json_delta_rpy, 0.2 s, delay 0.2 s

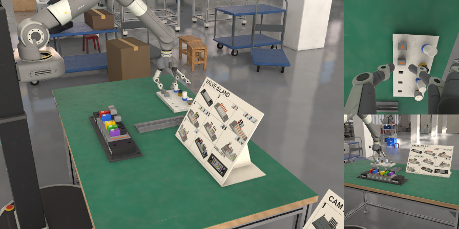R 707 -29 76, 0 0 -100, 99 -12 0, 36, tips 0 -30 175, 30 125 157, 0 29 178, -30 125 157. Base. Camera -183 -1741 809, 43 80 -42, 88 -47 0

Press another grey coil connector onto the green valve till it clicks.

{"arm": {"position": {"x": 0.4, "y": -0.2, "z": -12.1}, "grip": 0.24}}
